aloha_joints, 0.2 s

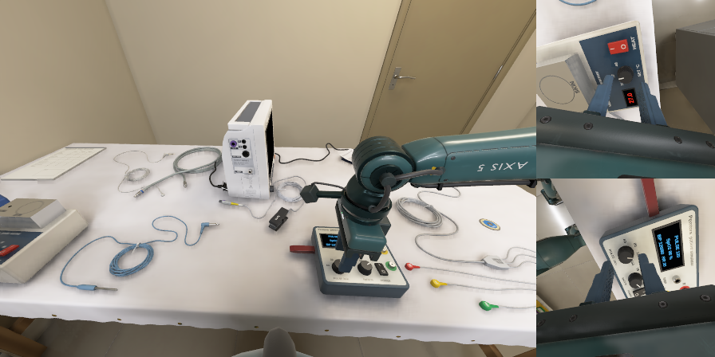R joints 117 42 -110 127 -74 77 -4, 340 -134 93, 0 0 -100, 99 -11 0, 36. L joints 80 95 -68 83 -91 102 -127, 330 618 118, 1 1 -100, -90 44 0, 36. Torso joints 230. Base. Camera 118 4 426, 82 4 -57, 5 -100 0
[1.389, 1.652, -1.179, 1.457, -1.591, 1.773, -2.224, 0.32, 2.050, 0.726, -1.919, 2.214, -1.292, 1.347, -0.071, 0.33, 0.230, 0.000, 0.000, 0.000]

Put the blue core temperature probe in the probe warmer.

[1.388, 1.653, -1.179, 1.457, -1.590, 1.772, -2.224, 0.32, 2.050, 0.726, -1.920, 2.215, -1.292, 1.347, -0.070, 0.33, 0.230, 0.000, 0.000, 0.000]
